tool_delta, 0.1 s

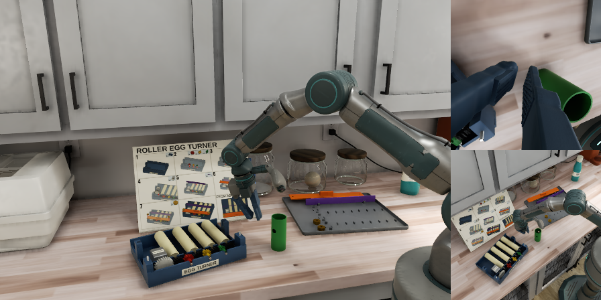R 98 547 1137, 28 95 10, 92 -24 -29, 13. Base. Camera 648, -1 26 97, 100 2 0

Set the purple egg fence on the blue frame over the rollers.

R539534525496484517500 B500500500
